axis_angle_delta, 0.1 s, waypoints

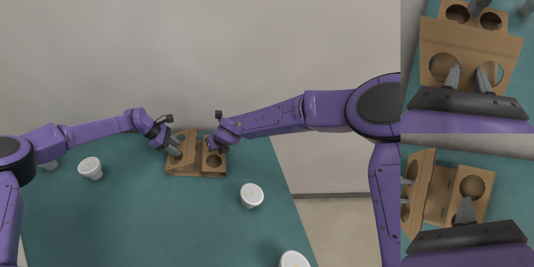R 587 -48 68, 41 16 -90, 37 -93 0, 0. L 586 100 53, -1 -63 -78, -100 2 0, 34. Base. Camera 130 1 641, 68 1 -73, 2 -100 0

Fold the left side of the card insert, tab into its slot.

right position: -1.1 0.4 2.2; rotation: 0.18 -0.84 -0.52 5.1
left position: -0.1 0.2 0.1; rotation: -0.99 0.16 -0.03 2.6; gripper: 2.4
base: 0.1 0.0 0.0
